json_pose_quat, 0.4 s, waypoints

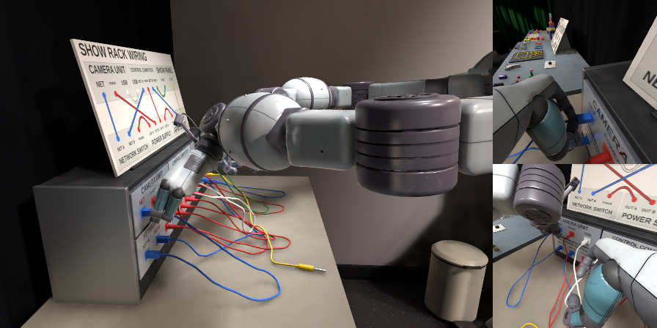R 776 -116 1007, -16 45 -88, 93 36 1, 21, tips 24 29 134, 25 87 135, 9 54 93. L 938 113 973, 49 0 -87, 1 -100 0, 0, tips 24 -48 132, 28 -66 134, 9 -56 78. Base. Camera 690 763 1275, 9 -96 -26, -100 -9 -1
{"right": {"position": [0.776, -0.116, 1.007], "rotation": [0.198, -0.549, -0.799, -0.144], "gripper": 0.021, "thumb": [0.024, 0.029, 0.134], "index": [0.025, 0.087, 0.135], "middle": [0.009, 0.054, 0.093]}, "left": {"position": [0.938, 0.113, 0.973], "rotation": [0.002, -0.967, -0.002, -0.254], "gripper": 0.000, "thumb": [0.024, -0.048, 0.132], "index": [0.028, -0.066, 0.134], "middle": [0.009, -0.056, 0.078]}, "base": [0.000, 0.000, 0.000]}

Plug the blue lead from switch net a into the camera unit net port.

{"left": {"position": [0.950, 0.112, 0.968], "rotation": [0.000, -0.969, 0.004, -0.246], "gripper": 0.001, "thumb": [0.028, -0.071, 0.118], "index": [0.033, -0.042, 0.119]}}
